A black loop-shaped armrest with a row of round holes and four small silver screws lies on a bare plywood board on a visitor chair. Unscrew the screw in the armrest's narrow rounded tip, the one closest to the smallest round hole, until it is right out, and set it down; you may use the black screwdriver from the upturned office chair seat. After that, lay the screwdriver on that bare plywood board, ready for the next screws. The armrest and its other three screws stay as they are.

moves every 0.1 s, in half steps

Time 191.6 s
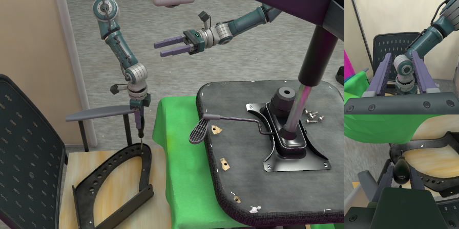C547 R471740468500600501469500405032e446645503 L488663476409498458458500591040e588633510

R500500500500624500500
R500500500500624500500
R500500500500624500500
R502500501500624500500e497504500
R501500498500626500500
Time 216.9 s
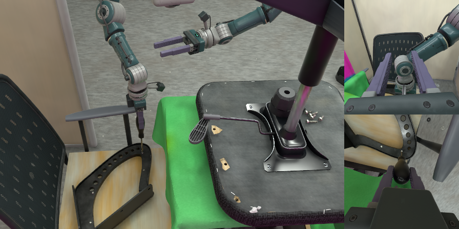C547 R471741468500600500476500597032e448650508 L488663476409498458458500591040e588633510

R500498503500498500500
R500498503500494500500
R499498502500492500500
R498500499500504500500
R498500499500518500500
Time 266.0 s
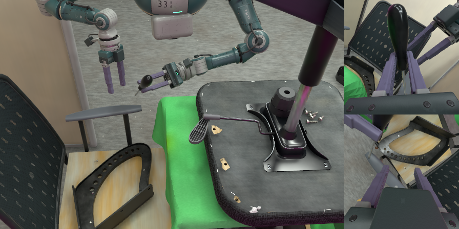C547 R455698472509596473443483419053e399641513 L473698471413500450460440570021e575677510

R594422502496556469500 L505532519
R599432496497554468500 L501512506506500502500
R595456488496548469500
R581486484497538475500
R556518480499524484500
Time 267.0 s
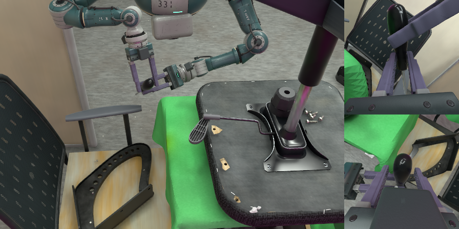C547 R480695466520591464413500451053e413644498 L473701473413501450461436567021e575679512

hold
L500500500
hold
R500498500500500500460
R500500500500500500460
R500500500500500500460
hold
R500500500500500500460
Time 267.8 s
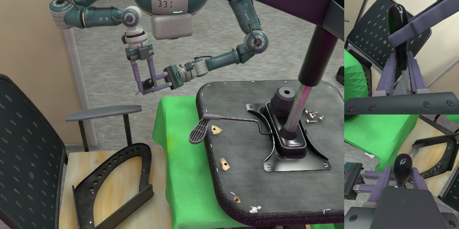C547 R480695467520591464413500451036e413644498 L473701473413500450461436567021e575679512

R500500500500500500460
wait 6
L500500500500500500519
hold
hold
hold
hold
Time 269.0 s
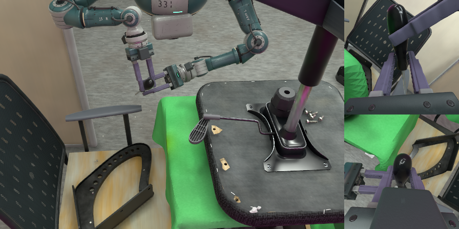C547 R480695467520591464413500451032e413644498 L473701473413500450461436567031e575679512

hold
hold
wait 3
L509500505
L525500514
L542500527
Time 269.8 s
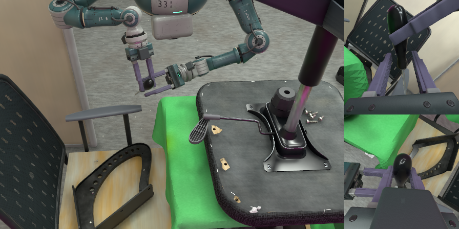C547 R480695467520591464413500451032e413644498 L475701474413501450462436567040e577678513

L553502539
L559506561504502498500
L561512585508504499500
R495510496498490506500 L565504593512506497500
R487528490494470518500 L574486585514508495500
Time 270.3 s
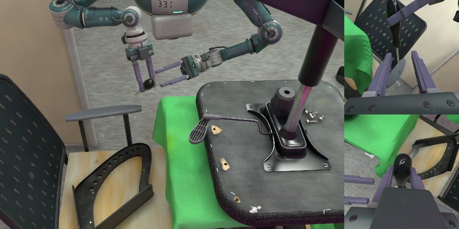C547 R479696466520591464414499449032e413644499 L489703490412505452462434564040e590672523

R479550481490446530500 L573468559515506494500
R473566476488430539500 L564460532514506495500
R468576473487420543500 L543468513510504497500
R465578473487416546500 L519482502
R464578472489414547500
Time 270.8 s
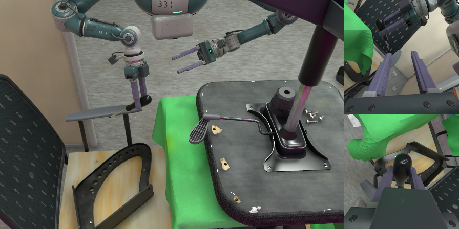C547 R473712461511593464461471413032e414647499 L503696499411512456461429559040e602657530

R465580470492414547500e516504489
R466580466495414546500
R462582461496414548500
R461584459497414546500
R459586458500414546500
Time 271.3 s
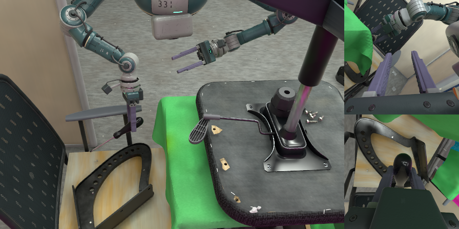C547 R464733452500593464542467415032e420650495 L502695499411512456462429559040e602658530

R457588454502414547500
R458586453505414546500
R463578456505422542500
R470562467504436534500 L502500501
R479542478503458522500
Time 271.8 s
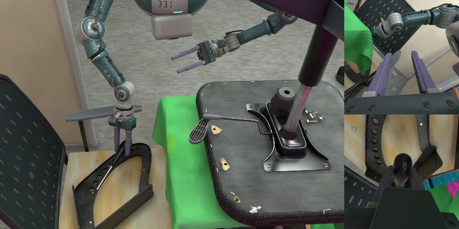C547 R455753441491593464593495463032e434658493 L502695499411512456461429559040e602658530

R490520490501480511500
hold
hold
hold
R500504500e495508504 L500504500
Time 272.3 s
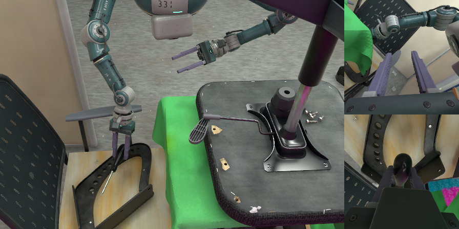C547 R453755440489593464596500471032e436661493 L503695499411512456462429559040e602657530

R500516500e496520502 L498516499e499514494
R500532500e498536503 L500532500e499532494
R500548500e502546501 L500548500e498544496
R500558500e508556503 L500558500e497554498
R500556500e506554502 L500556500e497552498
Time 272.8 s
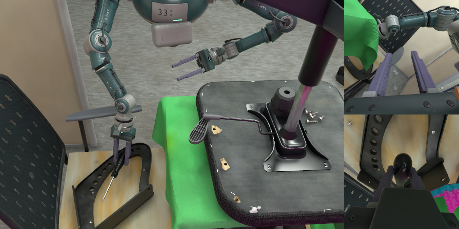C547 R453766440489593464596500471032e437670494 L502706499411512456462429559040e602666529

R501548498e502548501 L500548500e500548500
R501542498e498544499 L500544500e502546501
R501544498e498544499 L500546500e502546501
R500538500e494540498 L500538500e503542502
R500524500e492526497 L500524500e503530502
